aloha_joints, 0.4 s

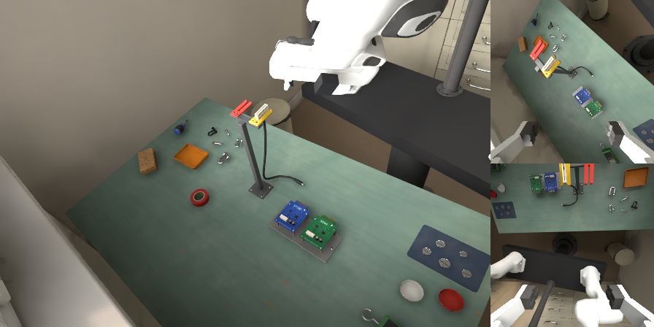R joints 18 -24 4 105 5 92 -167, 447 -177 536, 7 10 -99, 16 -98 -9, 80. L joints 83 -2 -56 103 24 60 -108, 588 35 428, 11 -48 -87, -80 49 -36, 80. Camera 962 443 837, -27 -62 -74, -78 59 -21
[1.451, -0.028, -0.984, 1.805, 0.425, 1.055, -1.880, 1.00, 0.321, -0.410, 0.066, 1.835, 0.090, 1.611, -2.908, 1.00]

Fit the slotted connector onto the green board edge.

[1.436, 0.215, -1.000, 1.755, 0.846, 0.960, -1.545, 1.00, 0.322, -0.410, 0.066, 1.835, 0.090, 1.611, -2.907, 1.00]
